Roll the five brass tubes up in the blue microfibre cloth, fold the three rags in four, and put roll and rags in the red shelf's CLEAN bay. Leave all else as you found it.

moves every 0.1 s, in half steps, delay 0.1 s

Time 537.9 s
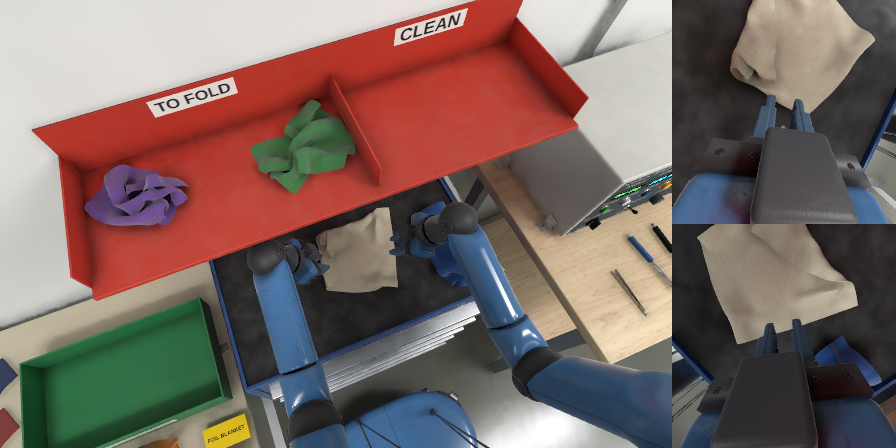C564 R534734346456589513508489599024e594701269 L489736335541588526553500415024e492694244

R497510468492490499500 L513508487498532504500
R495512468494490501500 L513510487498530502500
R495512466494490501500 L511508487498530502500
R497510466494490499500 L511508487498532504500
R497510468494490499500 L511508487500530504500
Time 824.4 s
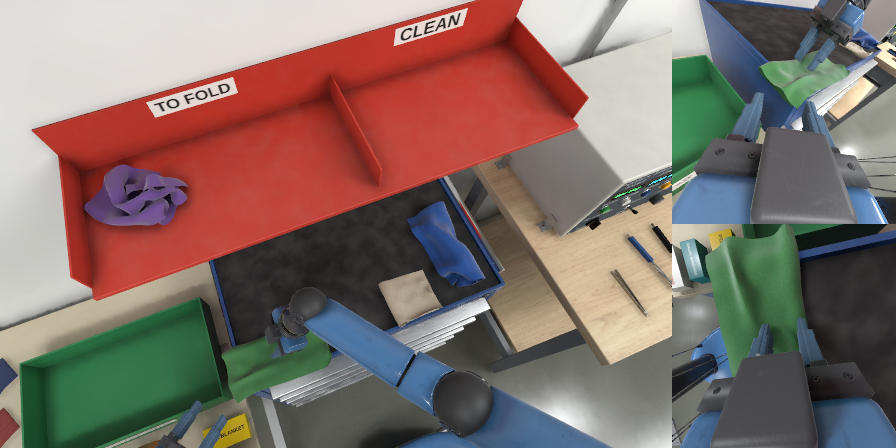C564 R461747288458589483462500592036e552680255 L432740253542530586591486461056e484721180

L498504502487490467500
L498504502487490467500
L496506504487490469500
L496506504489490469500
L496504502487490467500
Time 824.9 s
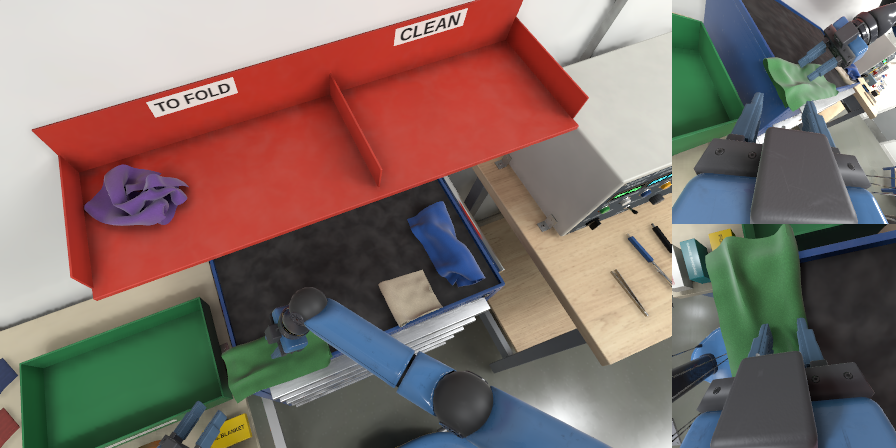C564 R461747288458589483462500592036e552680255 L431741254542527586585454473056e483721181

L496504502487490467500
L498506504487490469500
L498506504487490469500
L498506504489492467500
L499508506489492467500
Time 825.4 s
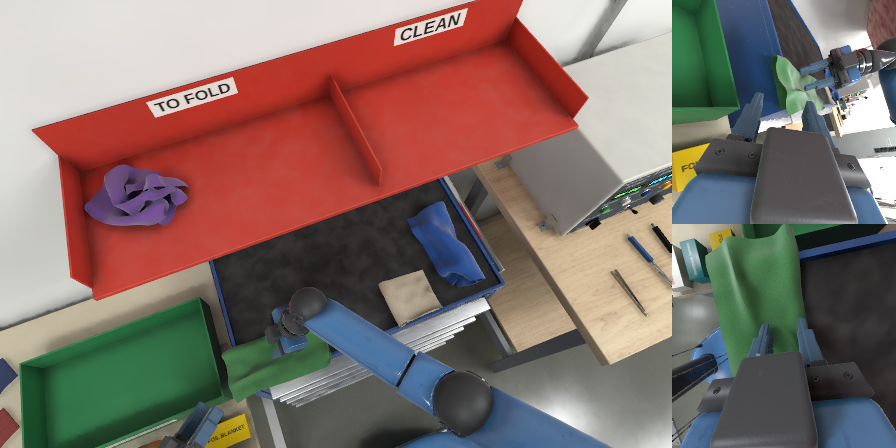C564 R461747288458589483462500592036e552680255 L431743254542524587568427488056e482721181

L501510508489492467500
L501510508489492467500
L501510508489492467500
L501510508491492467500
L501510508491492467500
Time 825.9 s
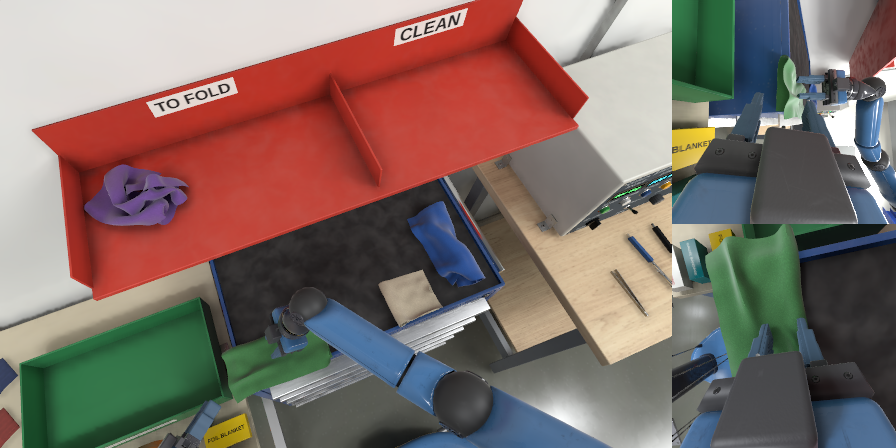C564 R461747288458589483462500592036e552680255 L431745256543520588541409501056e481720182

L499508508489492467500
L499508508489492467500
L499508506492494473500
L500506504494496480500
L500502502497498490500
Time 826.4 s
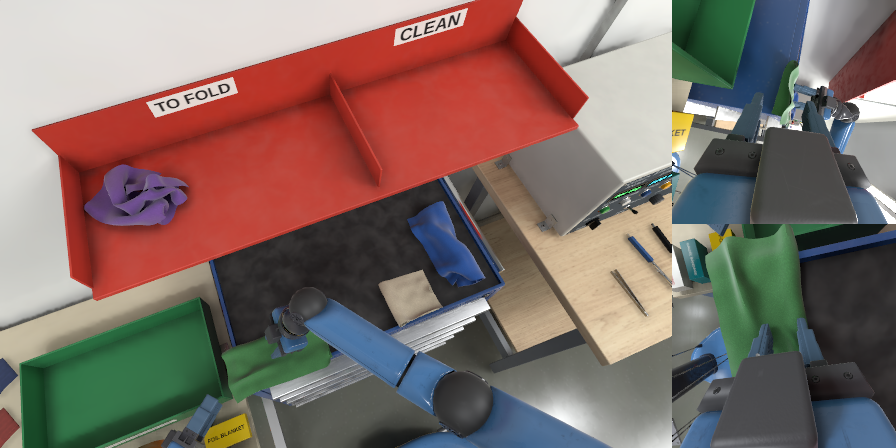C564 R461747288458589483462500592036e552680255 L430748258542515590511401511056e480719183

hold
hold
L505500510500500500500
L510500521
L515500529
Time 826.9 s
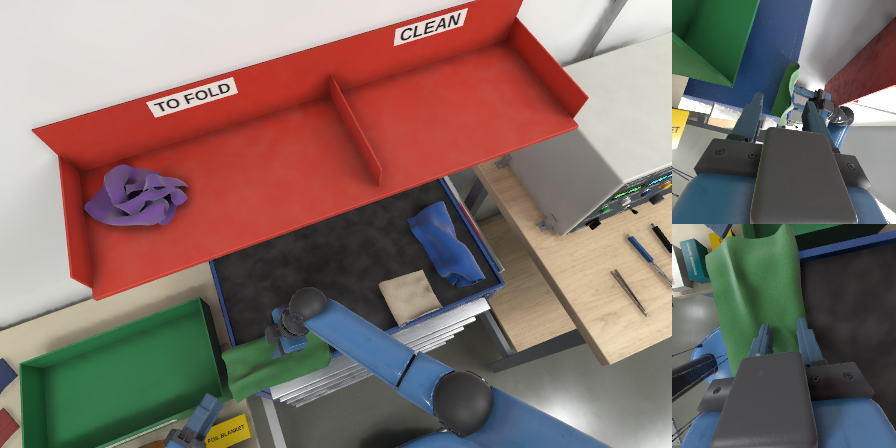C564 R461747288458589483462500592036e552680255 L431748259541514590506401513056e480719183

L517500535
R500502500 L517500537
L517500537
L515500533
L514498527
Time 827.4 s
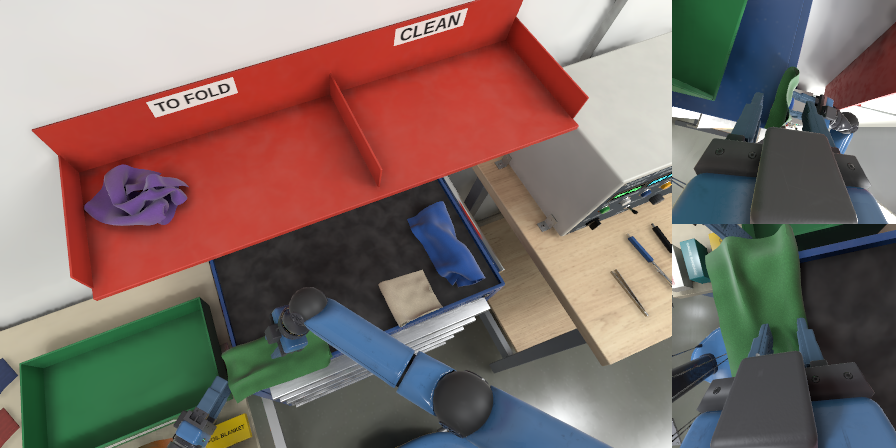C564 R461747288458589483462500592036e552680255 L435748269541514590506401513056e482720186

L512498523
L510496519
L505492514
L505488508
L502486504
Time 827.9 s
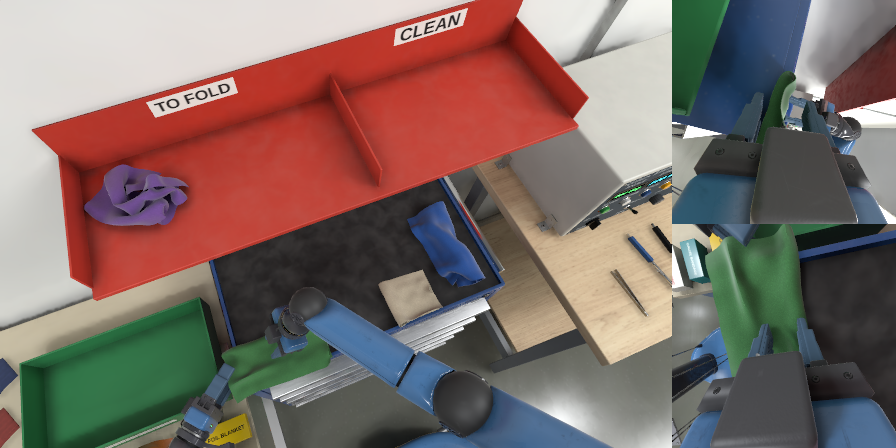C564 R461747288458589483462500592036e552680255 L438747275541514590506401513056e484720188

L500484500
L498484498
L496484498
L496484498
L496482500
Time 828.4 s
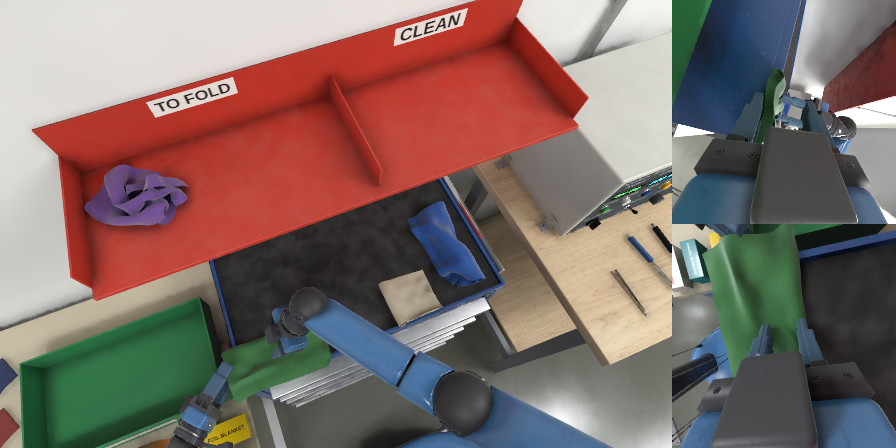C564 R461747288458589483462500592036e552680255 L438743275541514590506401513056e485720187

L500484502
L502484502
L502486502
L502490502
hold
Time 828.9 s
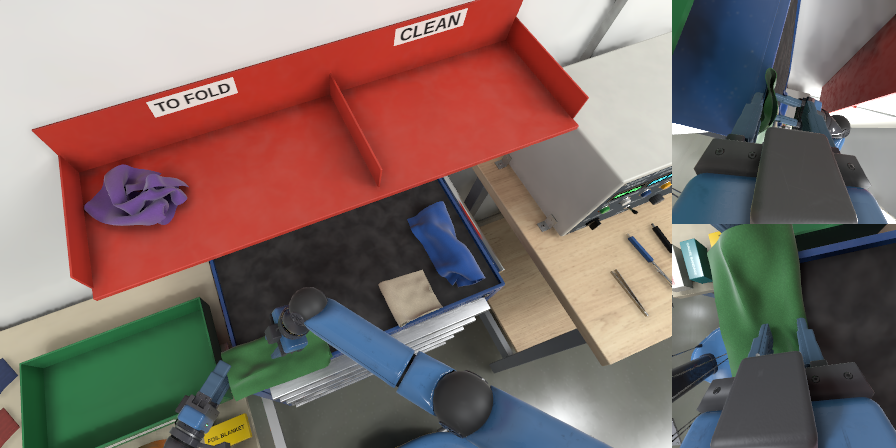C564 R461747288458589483462500592036e552680255 L438738275541514590506401513056e485721187

hold
hold
L500506500500500500493
L500512500
L502514502
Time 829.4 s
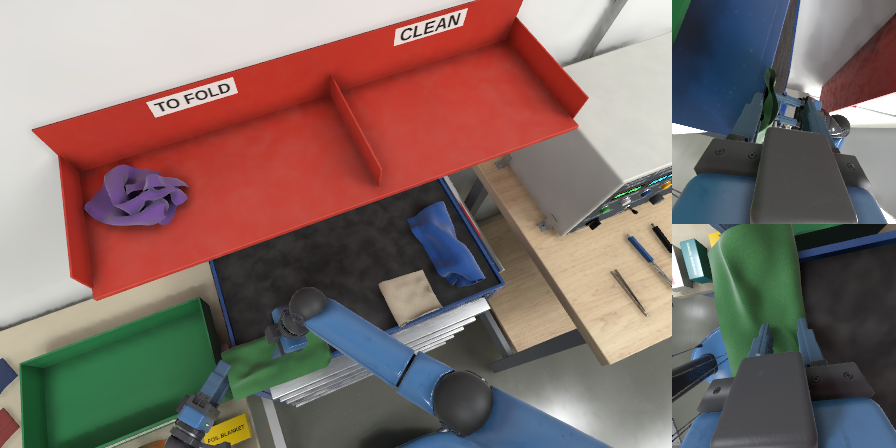C564 R461747288458589483462500592036e552680255 L439739275541514590506401513056e485721187

L502514502
L502516502500500500493
L502514502
L500508500500500500493
L500504500
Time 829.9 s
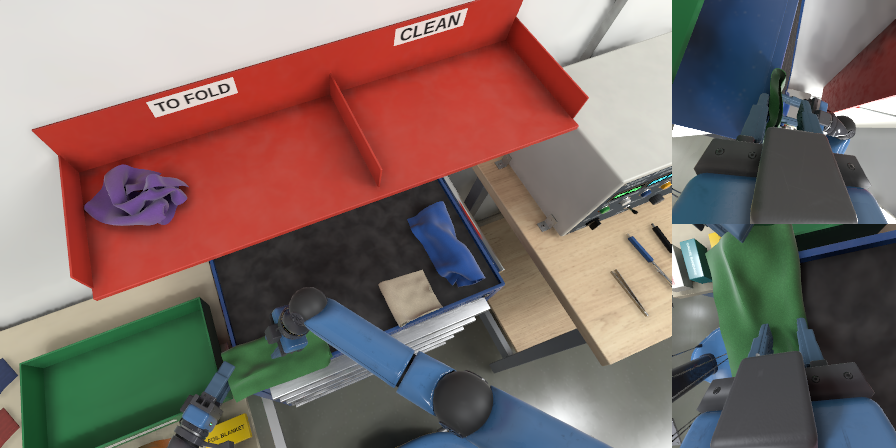C564 R461747288458589483462500592036e552680255 L439743275541514590506401512036e485721187

L500500500500500500493
hold
L500500500500500500493
hold
L500500500498500500493
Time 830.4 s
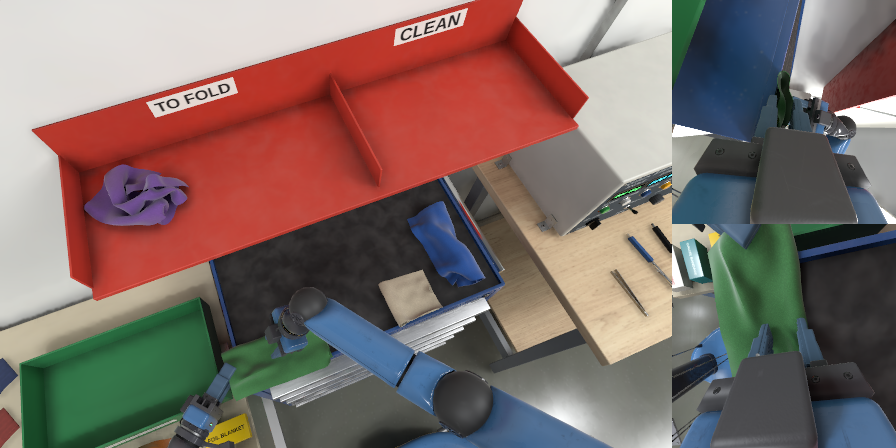C564 R461747288458589483462500592036e552680255 L439743275541514590506401512021e485721187

hold
L500500502500500500495
hold
L500500500500500500497
hold
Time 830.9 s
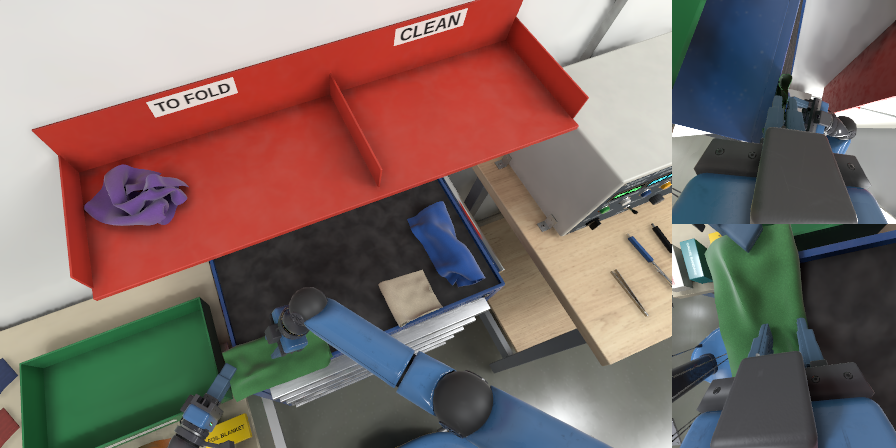C564 R461747288458589483462500592036e552680255 L439743275541514590506401513006e485721187

hold
hold
L500500500500500500497
hold
hold
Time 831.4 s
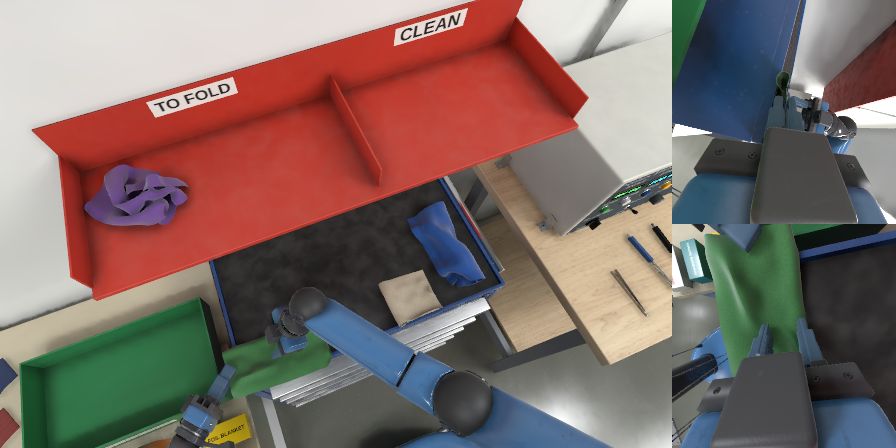C564 R461747288458589483462500592036e552680255 L439743275541514590506401513006e485721187

hold
hold
hold
hold
hold
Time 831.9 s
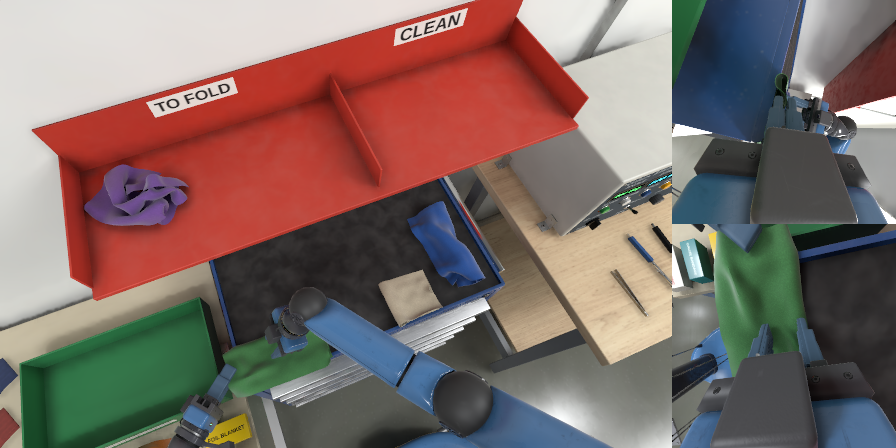C564 R461747288458589483462500592036e552680255 L439743275541514590506401513005e485721187

hold
hold
hold
hold
hold
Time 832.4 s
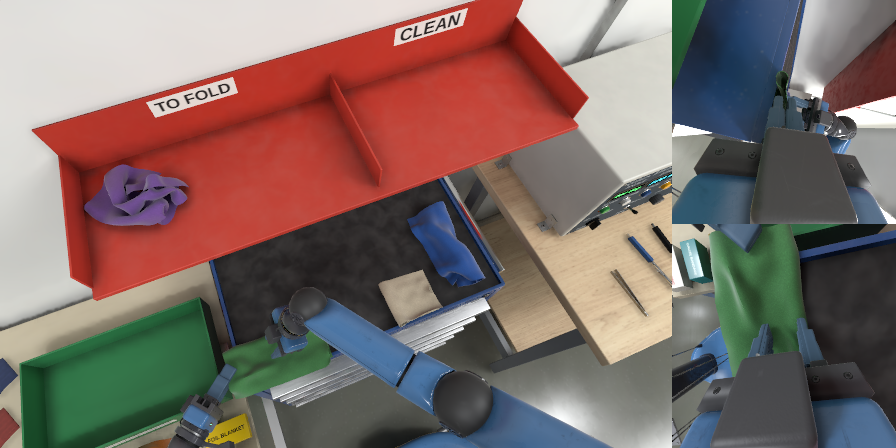C564 R461747288458589483462500592036e552680255 L439743275541514590506401513005e485721187

hold
hold
hold
hold
hold
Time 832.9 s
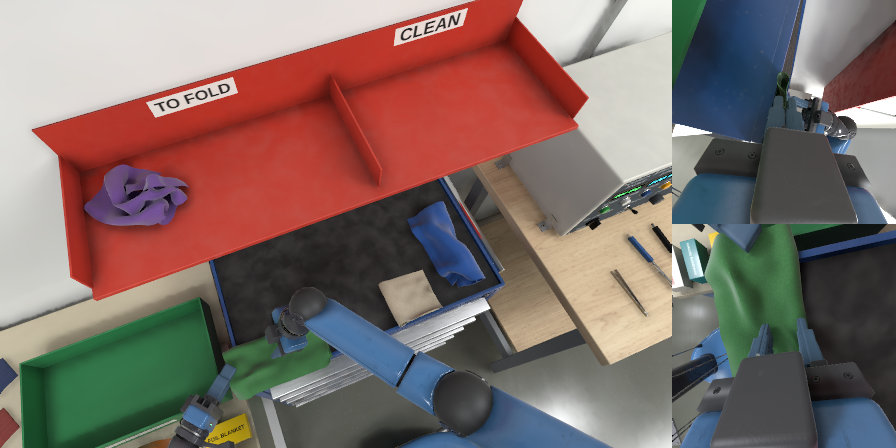C564 R461747288458589483462500592036e552680255 L439743275541514590506401513005e485721187

hold
hold
hold
hold
hold
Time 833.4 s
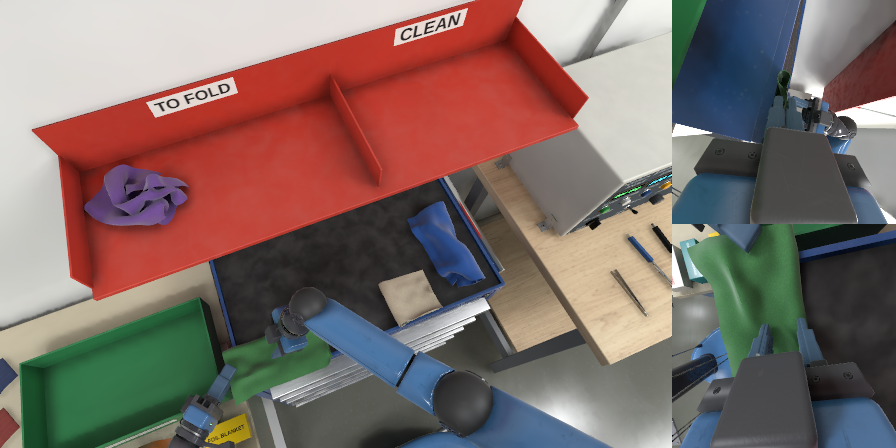C564 R461747288458589483462500592036e552680255 L439743275541514590506401513005e485721187

hold
hold
hold
hold
hold
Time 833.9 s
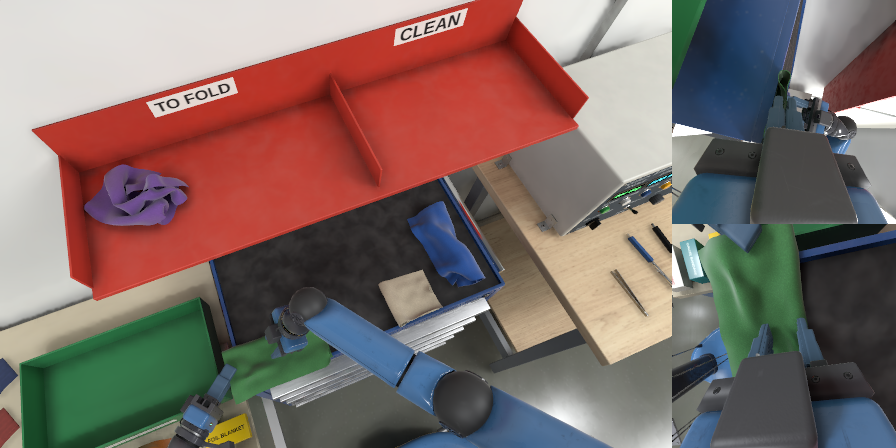C564 R461747288458589483462500592036e552680255 L439743275541514590506401513005e485721187

hold
hold
hold
hold
hold
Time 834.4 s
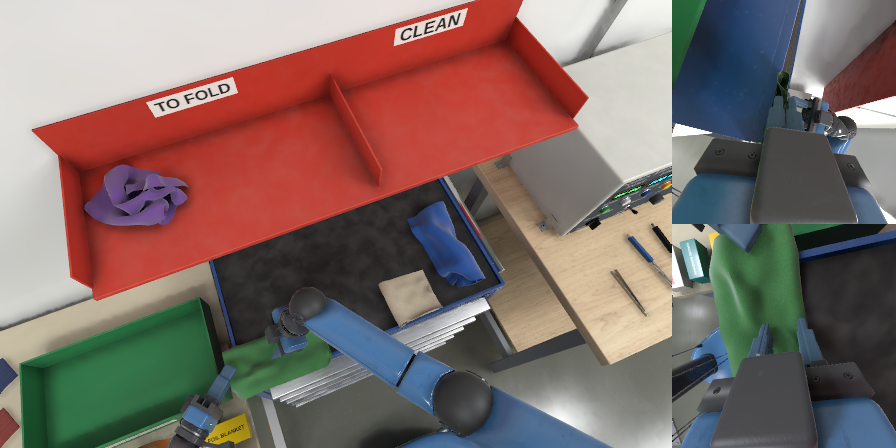C564 R461747288458589483462500592036e552680255 L439743275541514590506401513005e485721187

hold
hold
hold
hold
hold
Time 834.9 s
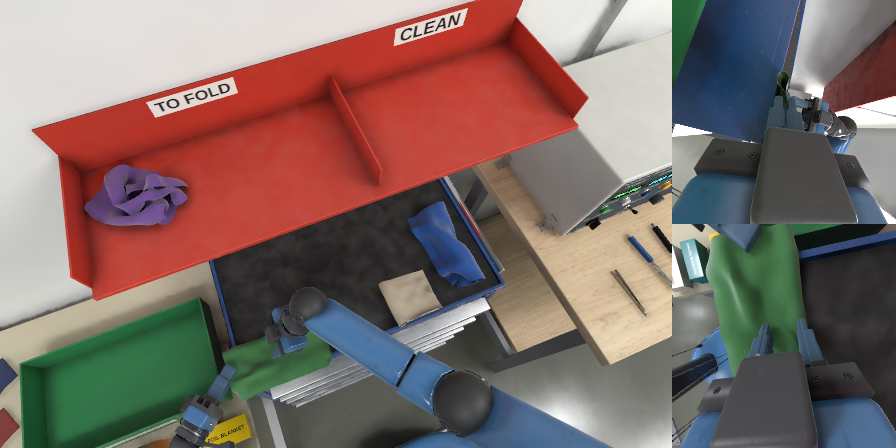C564 R461747288458589483462500592036e552680255 L439743275541514590506401513005e485721187

hold
hold
hold
hold
hold
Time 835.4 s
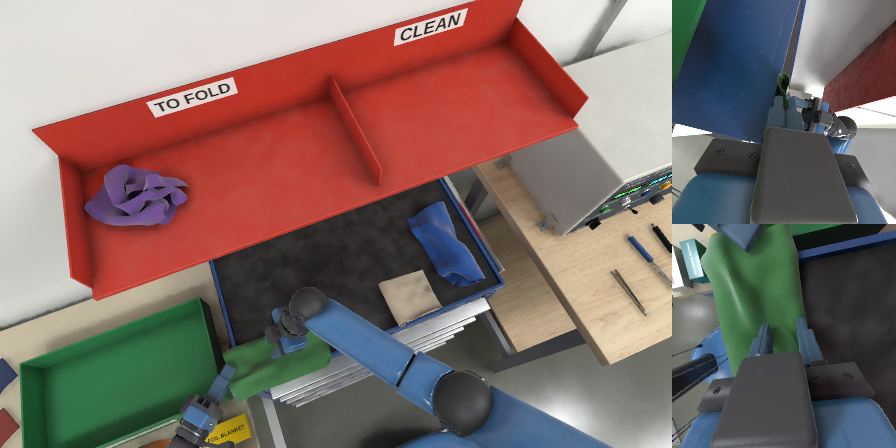C564 R461747288458589483462500592036e552680255 L439743275541514590506401513005e485721187

hold
hold
hold
hold
hold
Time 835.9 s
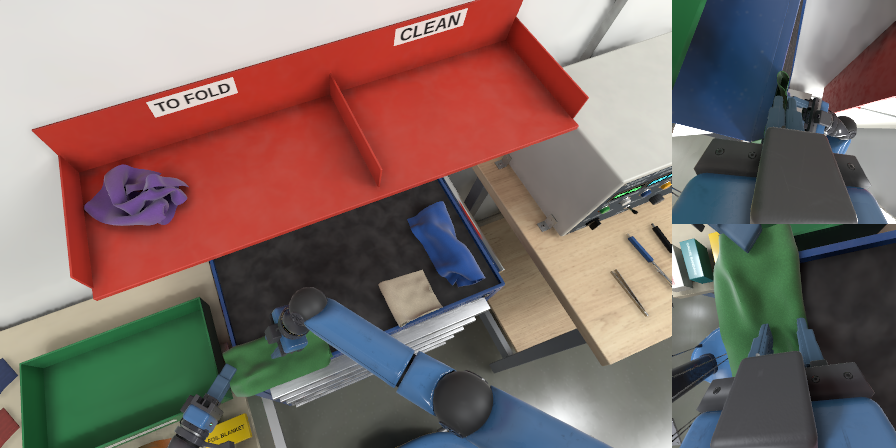C564 R461747288458589483462500592036e552680255 L439743275541514590506401513006e485721187

hold
hold
hold
hold
hold
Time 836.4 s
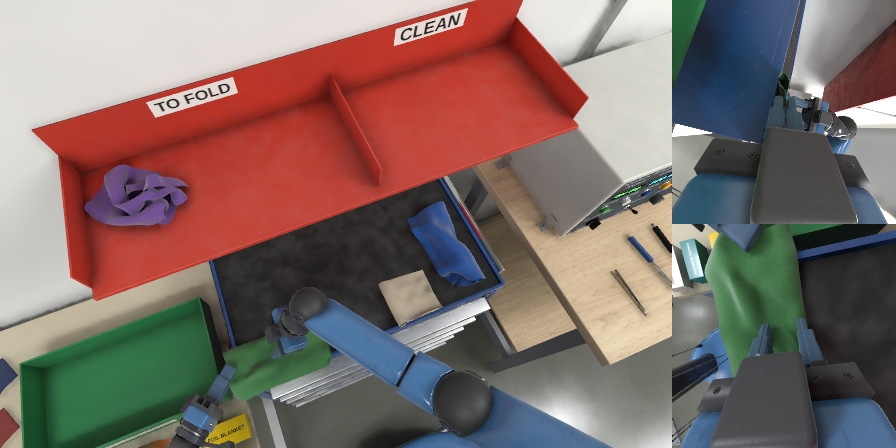C564 R461747288458589483462500592036e552680255 L439743275541514590506401513005e485721187

hold
hold
hold
hold
hold
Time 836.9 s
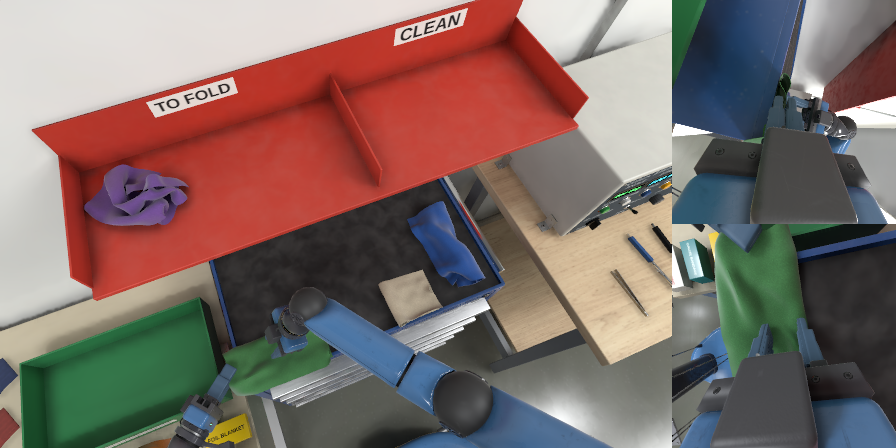C564 R461747288458589483462500592036e552680255 L439743275541514590506401513006e485721187

hold
hold
hold
hold
hold
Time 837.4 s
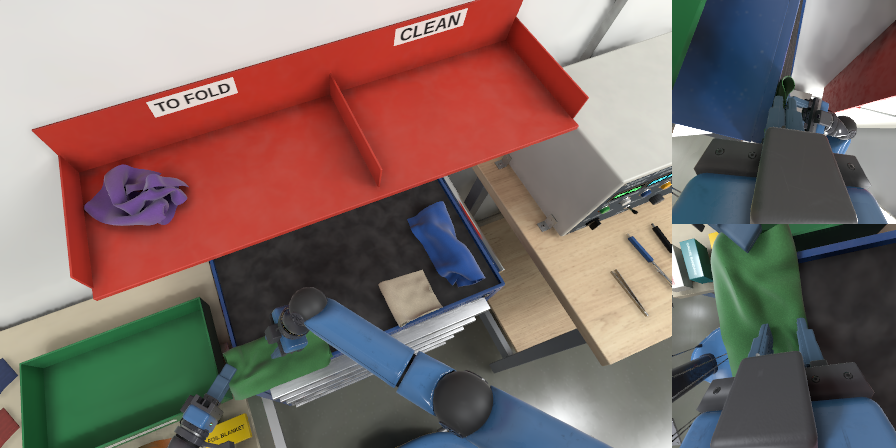C564 R461747288458589483462500592036e552680255 L439743275541514590506401513005e485721187

hold
hold
hold
hold
hold
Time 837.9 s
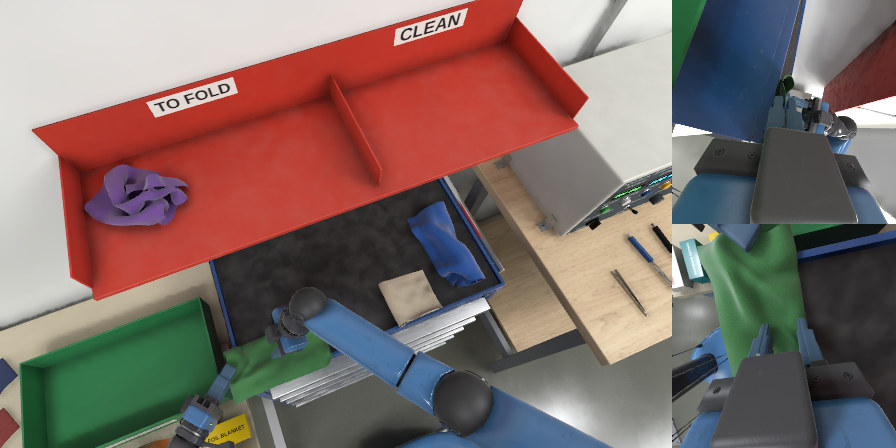C564 R461747288458589483462500592036e552680255 L439743275541514590506401513006e485721187

hold
hold
hold
hold
hold
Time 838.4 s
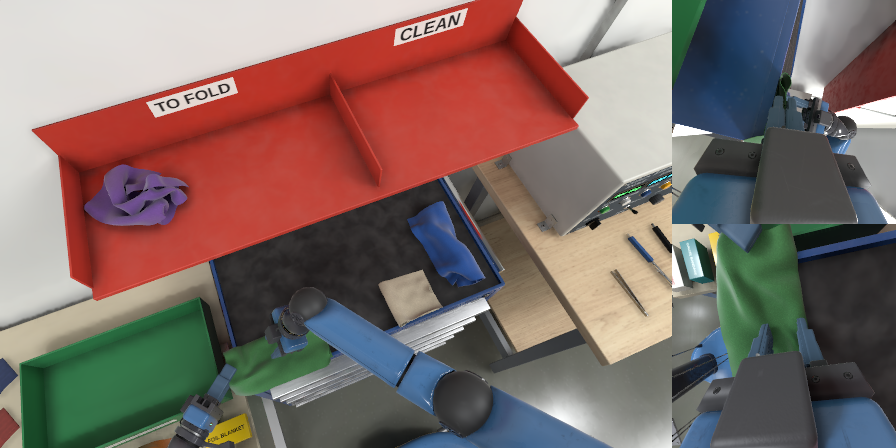C564 R461747288458589483462500592036e552680255 L439743275541514590506401513005e485721187

hold
hold
hold
R508482501
R518464504
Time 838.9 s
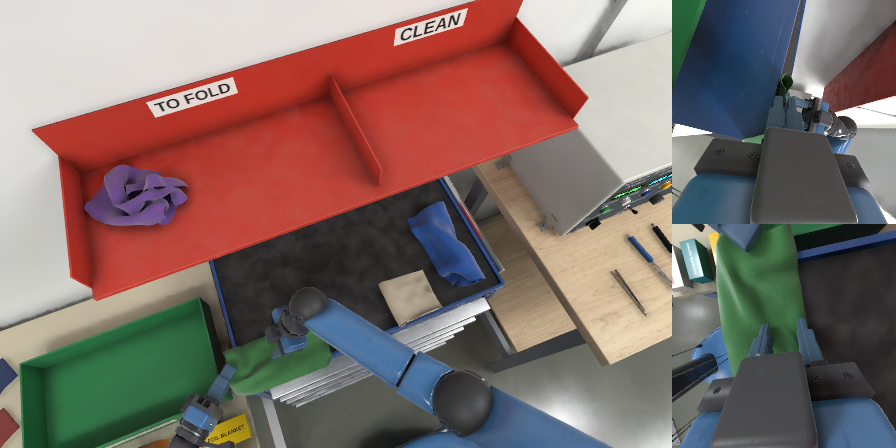C564 R461747288458589483462500592036e552680255 L439743275541514590506401513006e485721187

R533456507504502500500
R545454508510504501500 L500498500
R557458511516504503500
R566464514522504504500
R570468516526506504500
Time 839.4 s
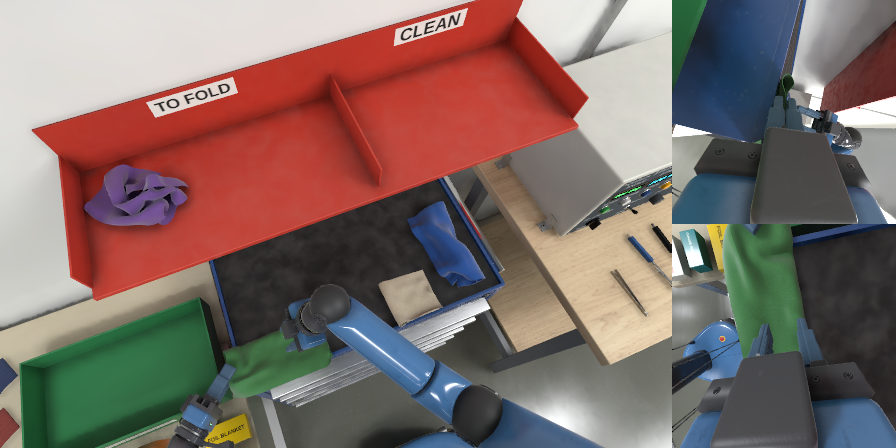C564 R473735291456590493465490593036e562696251 L439743275541514590506401513006e485721187

R572470516526508504500
R572470516526508504500
R570468518526506504500
R570470518526506504500
R572476518524506502500
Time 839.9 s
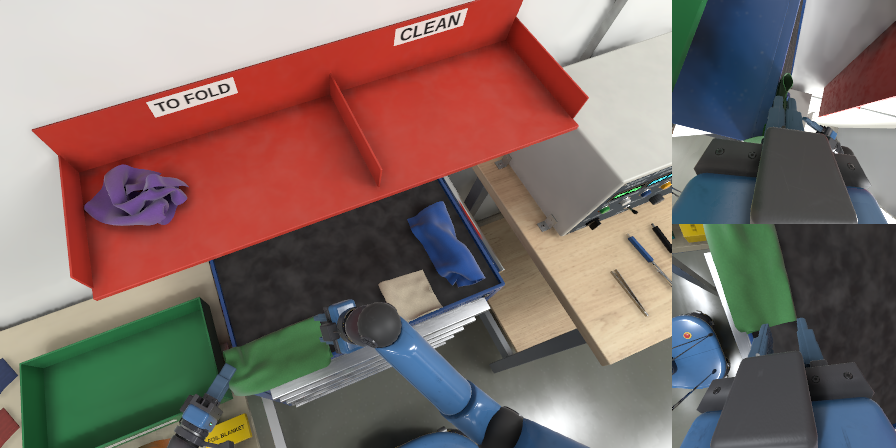C564 R493726295453586518472465589036e576712243 L439743275541514590506401513005e485721187

R574484516518506502500
R576492515514504503500
R578496517510504503500
R576496517510504503500
R576498517510504503500
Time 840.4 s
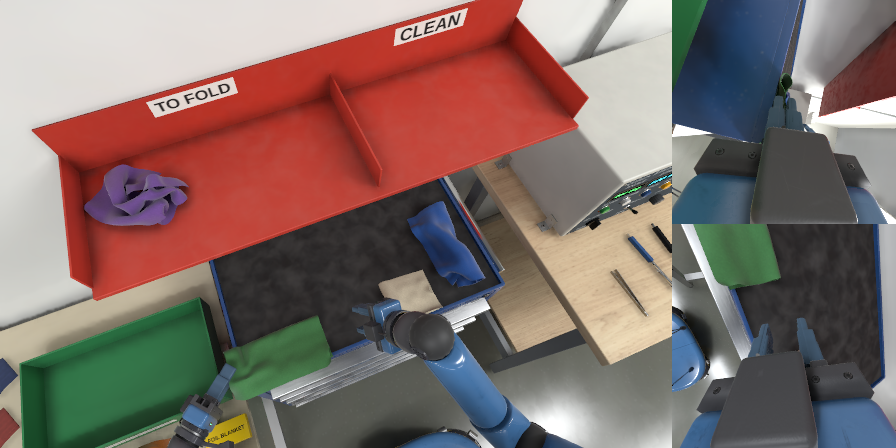C564 R514723300451581533477451584036e590720237 L439743275541514590506401513005e485721187

R576498515510506503500
R578496515510506503500
R578496515512504501500
R576498515512504501500
R576498515510504503500
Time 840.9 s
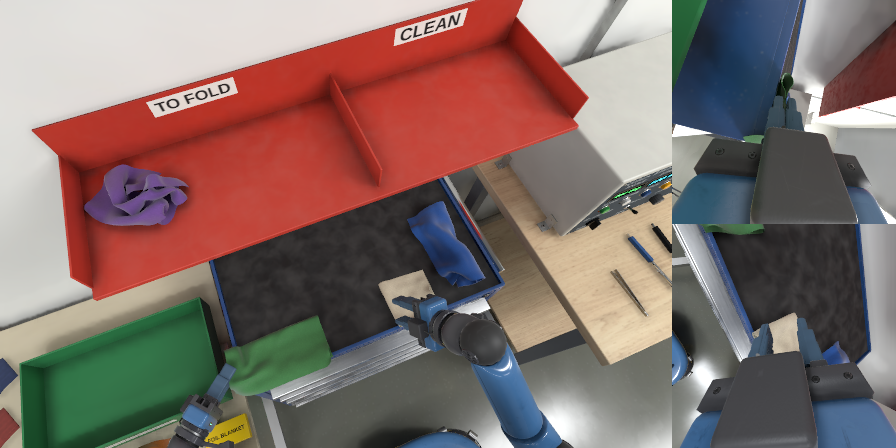C564 R535722304451575544482442579036e603726230 L439743275541514590506401513006e485721187

R578498515510506503500
R576498515510506503500
R576498515510504503500
R576496515510504503500
R566496514510504501500
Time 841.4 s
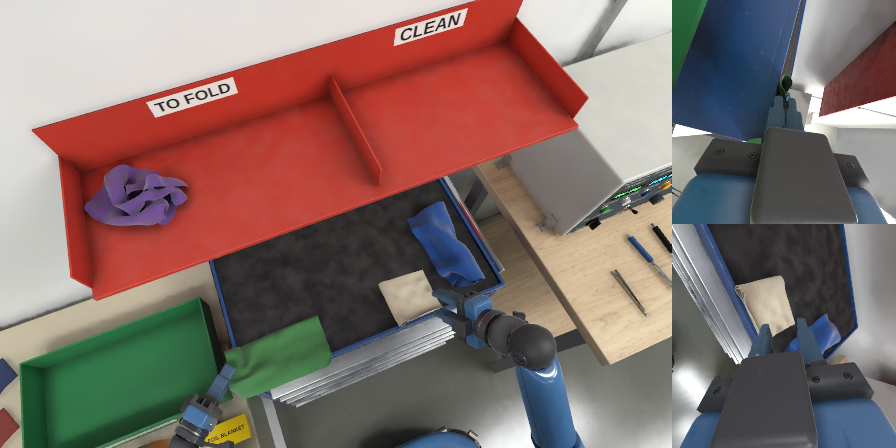C564 R557722309450569553488434574036e614728221 L439743275541514590506401513006e485721187

R549498510508504501500
R527498506
R508500501
hold
hold
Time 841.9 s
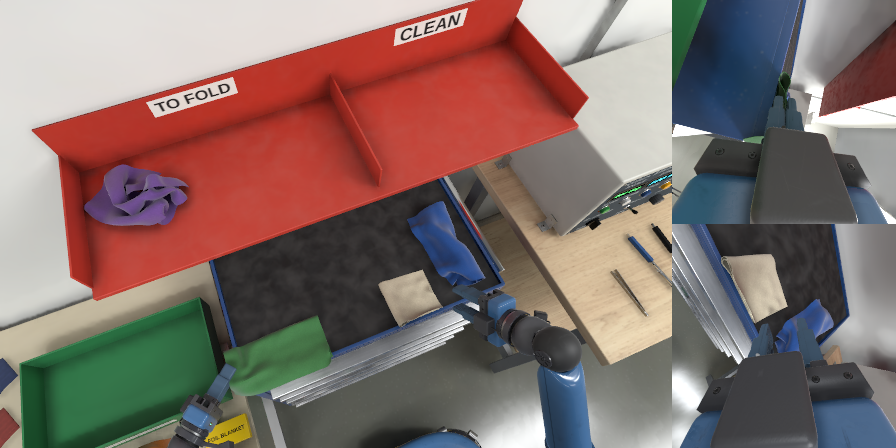C564 R566721311451566557490430571036e617729216 L439743275541514590506401513005e485721187

hold
hold
hold
hold
hold
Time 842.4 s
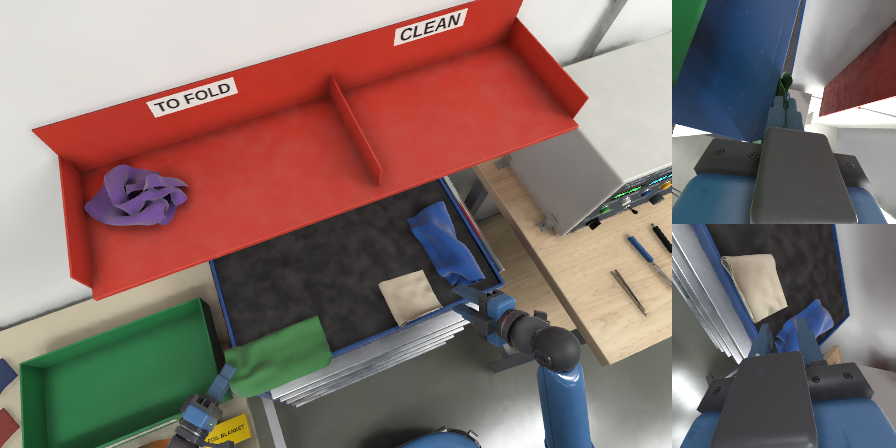C564 R566721311451566557490430571036e617729216 L439743275541514590506401513005e485721187

hold
hold
hold
hold
hold
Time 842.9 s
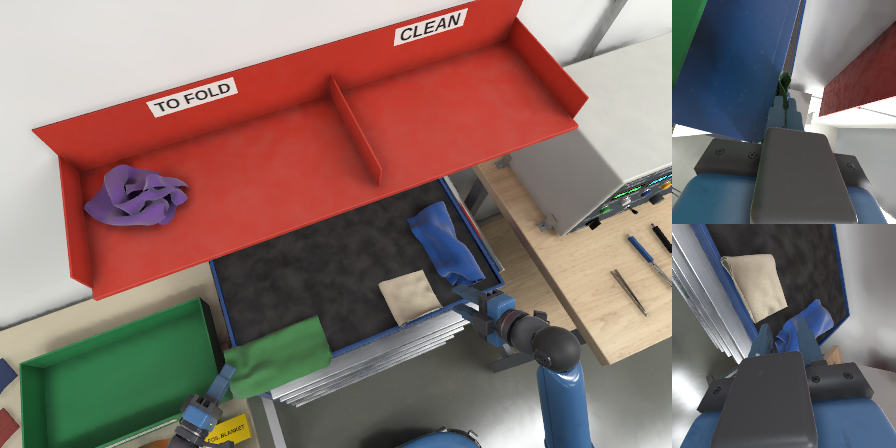C564 R566721311451566557490430571036e617729216 L439743275541514590506401513006e485721187

hold
hold
hold
hold
hold
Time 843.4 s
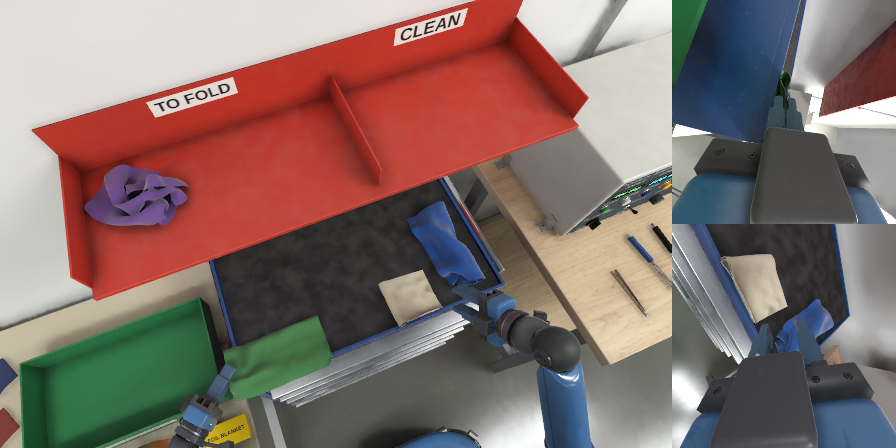C564 R566721311451566557490430571036e617729216 L439743275541514590506401513006e485721187

hold
hold
hold
hold
hold
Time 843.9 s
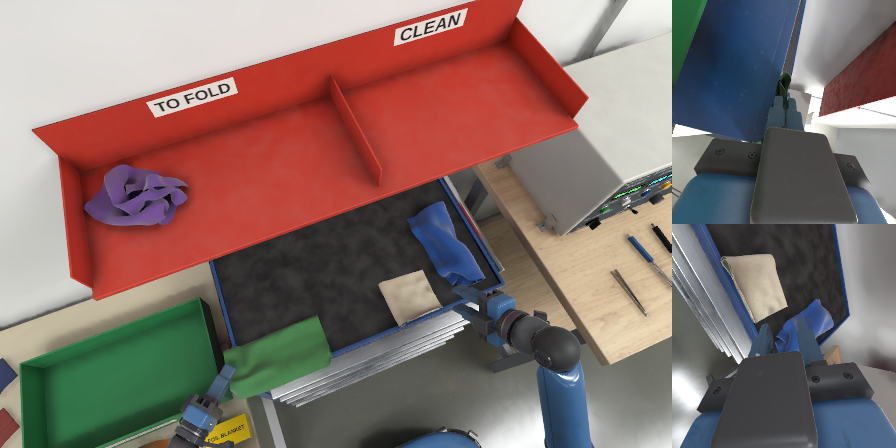C564 R566721311451566557490430571036e617729216 L439743275541514590506401513005e485721187

hold
hold
hold
hold
hold
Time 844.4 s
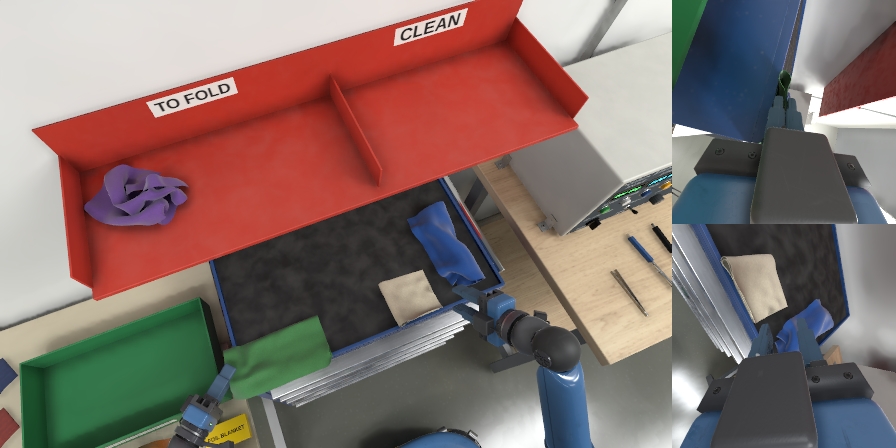C564 R566721311451566557490430571036e617729216 L439743275541514590506401513006e485721187

hold
hold
hold
hold
L504494502499500506500
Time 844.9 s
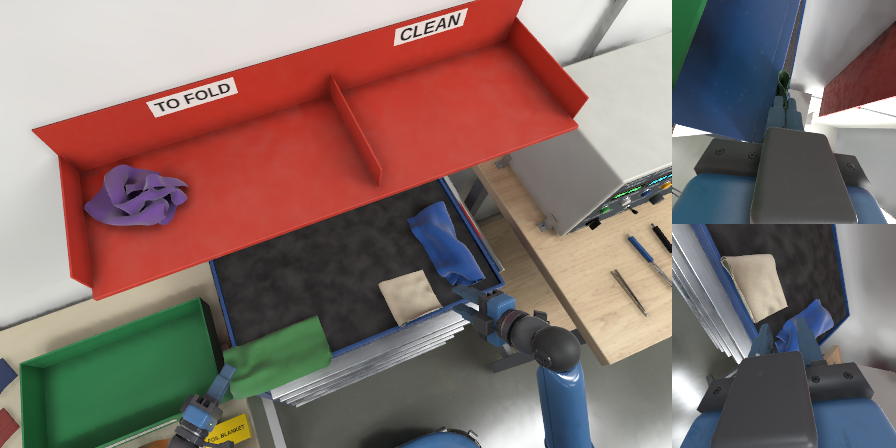C564 R566721311451566557490430571036e617729216 L439743275541514590506401513006e485721187

L506488501495500512500
L508482501492500521500
L510478503490500525500
L512476505488500527500
L510476505488500527500
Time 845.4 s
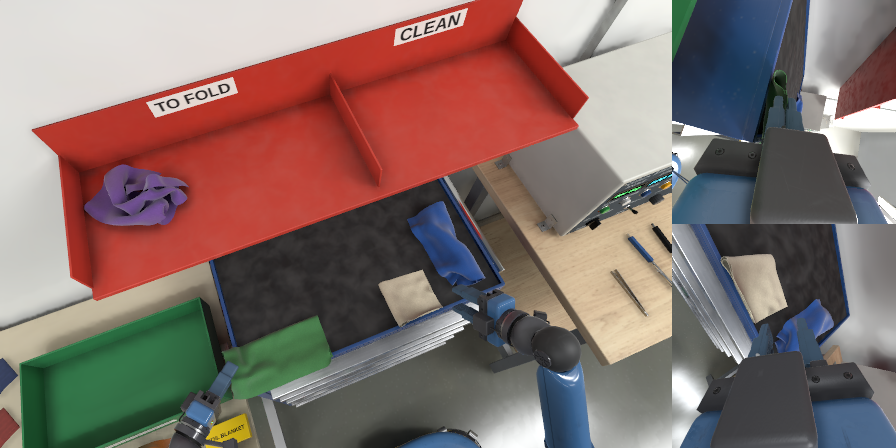C564 R566721311451566557490430571036e617729216 L441739276538527589523405520006e489722186

L510478503488500527500
L510478503488500527500
L512478505488500527500
L514480505488500527500
L517482507491500529500
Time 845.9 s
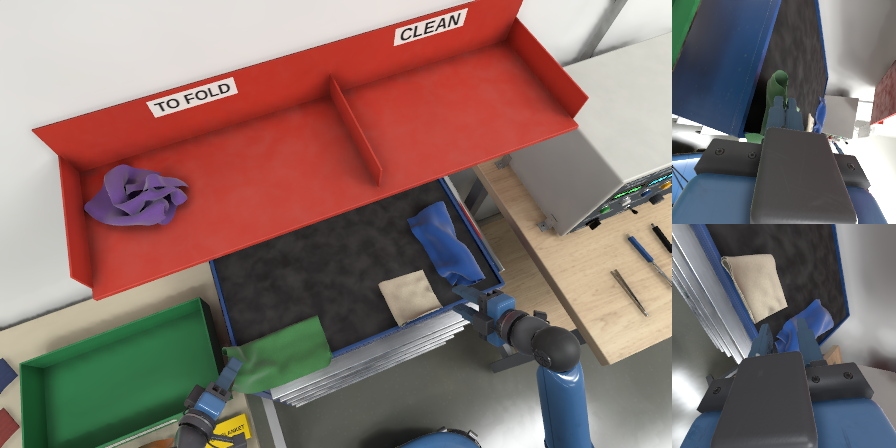C564 R566721311451566557490430571036e617729216 L444733277527546584547417530005e493724186

L519484508491500529500
L521486508488500527500
L523486508488500527500
L521486508488502527500
L521486508488500527500
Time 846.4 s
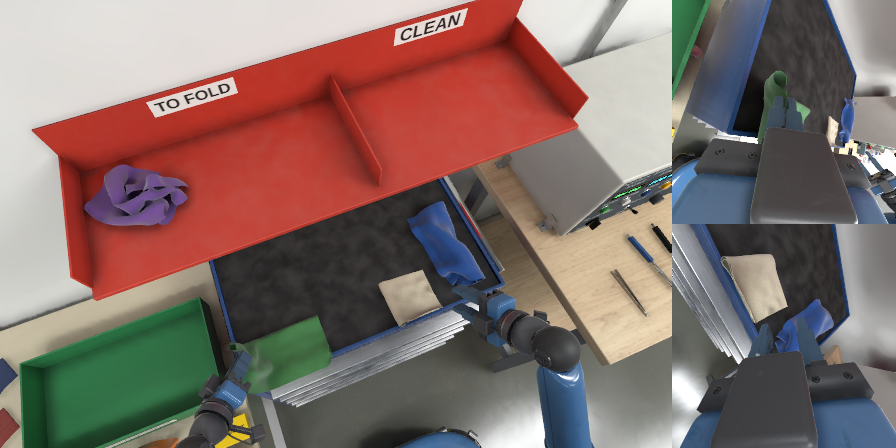C564 R566721311451566557490430571036e617729216 L450728279513561578567437538005e498725187

L521486508488500527500
L523488508489500529500
L523492510489500529500
L525494510488500527500
L527496512488500527500
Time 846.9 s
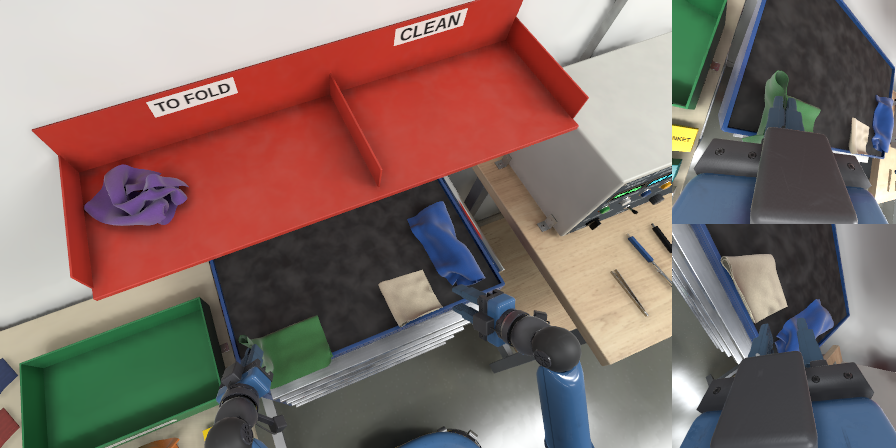C564 R566721311451566557490430571036e617729216 L456726282495570571581462544005e503726188

L527500512488500527500
L527500510488500527500
L527500510488500527500
L527500512490500527500
L529500511491500529500
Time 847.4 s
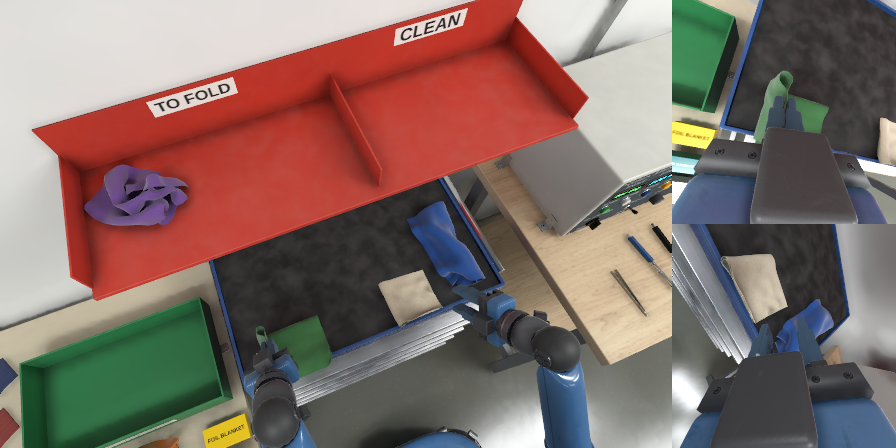C564 R566721311451566557490430571036e617729216 L463725285475574563588490547006e509726190

L529504511489500529500
L529510511488500527500
L527516512488500527500
L529518511488500527500
L531516511488500527500
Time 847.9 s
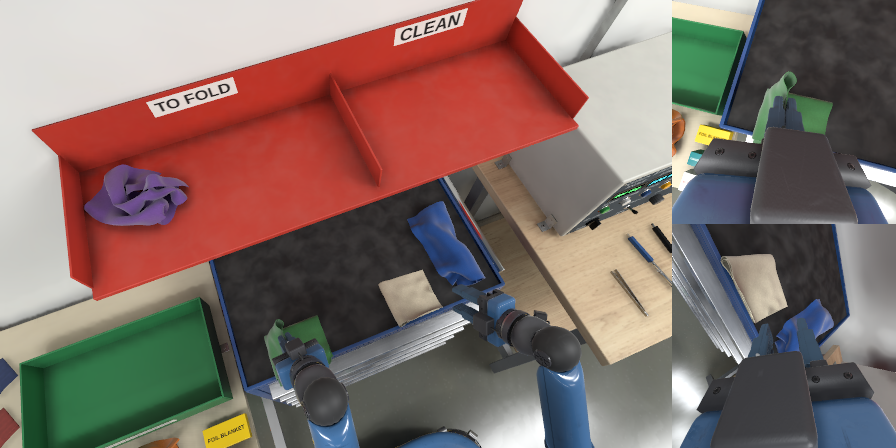C564 R566721311451566557490430571036e617729216 L471728288455571555587519546006e514727190

L529516511490500527500
L523514510492500523500
L519510506493500517500
R500500500
hold
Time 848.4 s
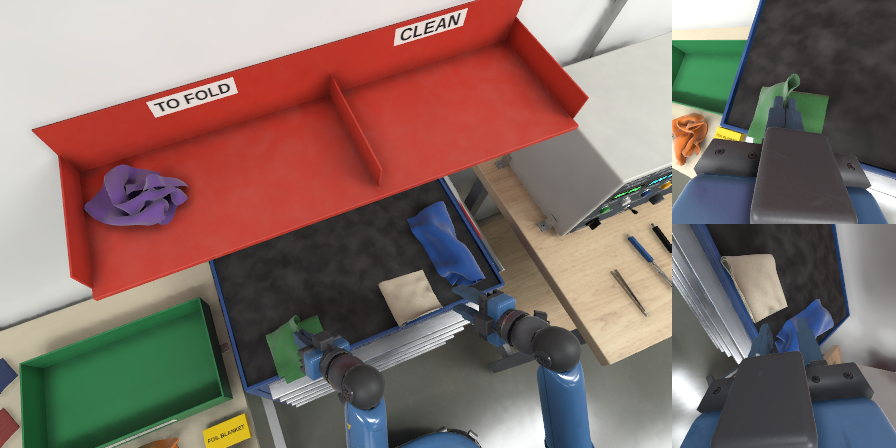C564 R566721311451566557490430571036e617729216 L478732291441564549580540544006e518727190

hold
hold
hold
hold
hold
